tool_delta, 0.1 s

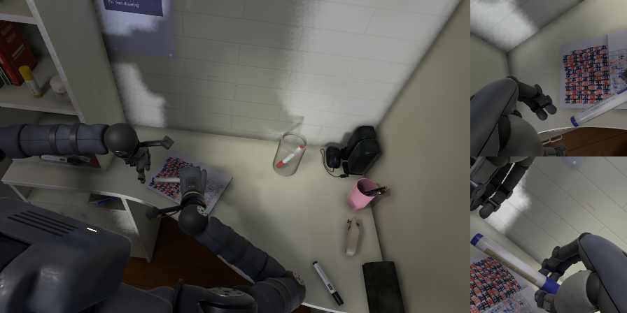R -76 803 513, -6 86 50, -9 -50 86, 12, tips 15 33 124, 24 60 125, 6 60 125, -10 43 56, -22 42 51. L -204 771 512, 2 97 -26, 9 -26 -96, 40, tips 15 -19 124, 24 -74 125, 6 -74 125, -10 -40 66, -22 -39 59. Camera 957, 7 79 61, 100 -9 0

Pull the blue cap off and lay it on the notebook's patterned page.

R500500500500500500488t501509498i499495499m500496499r500500500l501499501 L499499499500500500501t500500500i500500500m500500500r500500500l501500500
